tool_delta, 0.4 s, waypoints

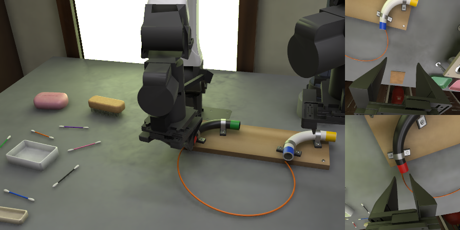R -1 457 657, 1 100 -1, 90 -2 -43, 34. L 254 358 539, 4 100 1, 96 -4 -28, 75. Camera 493, -2 51 86, 100 5 0

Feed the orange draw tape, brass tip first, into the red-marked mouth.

R424529515500500456490 L500500500
